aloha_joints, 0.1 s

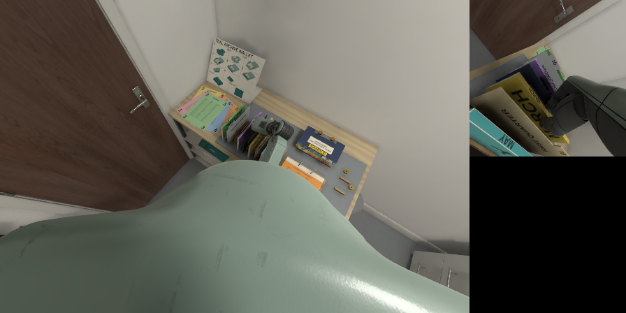R joints 15 10 96 -147 77 93, 639 -44 947, 39 -19 -90, 44 90 0, 0, tips 20 43 149, 22 69 150, 8 52 90, -14 48 80. Torso joints 779. Base. Camera 90 11 1737, 42 8 -90, 18 -98 0
[0.268, 0.180, 1.684, -2.570, 1.347, 1.628, 0.00, 0.020, 0.043, 0.149, 0.022, 0.069, 0.150, 0.008, 0.052, 0.090, -0.014, 0.048, 0.080, 0.779, 0.000, 0.000, 0.000]

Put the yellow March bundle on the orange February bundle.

[0.268, 0.180, 1.684, -2.570, 1.347, 1.628, 0.00, 0.023, 0.069, 0.138, 0.027, 0.043, 0.138, 0.008, 0.051, 0.086, -0.014, 0.048, 0.076, 0.779, 0.000, 0.000, 0.000]
